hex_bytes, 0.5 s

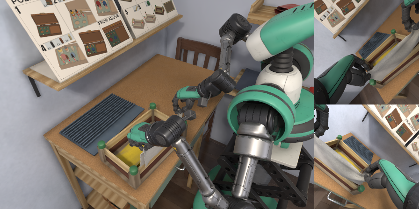R 96 568 619, -7 99 7, -84 -10 53, 0, tips 17 55 119, 22 67 128, 4 64 125, -10 43 56, -22 42 51. L -41 569 451, -7 100 5, 66 9 -75, 0, tips 17 -43 123, 23 -57 124, 4 -52 125, -10 -42 56, -22 -41 51. Base. Camera 1585, 0 65 76, 100 0 0

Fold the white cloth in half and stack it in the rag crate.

8058027FB7EA811800FFF800800800800800800800800800800800800800800800800800800800800800FFF800800800800800800800800800800800800800800800800800800
